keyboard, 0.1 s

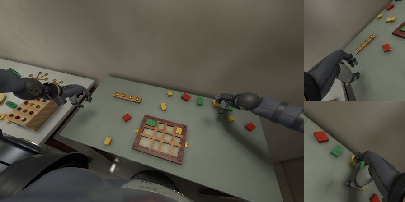R 386 560 377, 0 100 -1, 25 0 97, 69, tips 15 5 124, 23 89 126, 6 89 125, -10 40 66, -22 39 60. L -333 469 344, 0 100 0, -44 0 -90, 25, tips 15 -27 125, 24 -67 125, 6 -67 125, -10 -40 66, -21 -39 60. Base. Camera 633, 0 80 60, 100 0 0

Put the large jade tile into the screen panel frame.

R> d22 f1 w11
